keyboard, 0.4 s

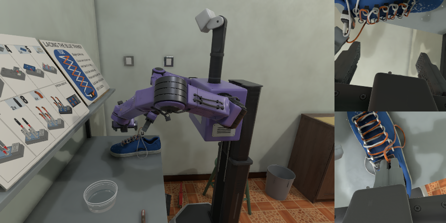R -121 424 953, -46 89 5, 11 0 99, 4. L -215 391 885, -11 64 76, -99 0 -14, 94. Base. Camera 567, 1 31 95, 100 -2 0

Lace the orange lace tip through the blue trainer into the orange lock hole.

R> a1 f4 x4
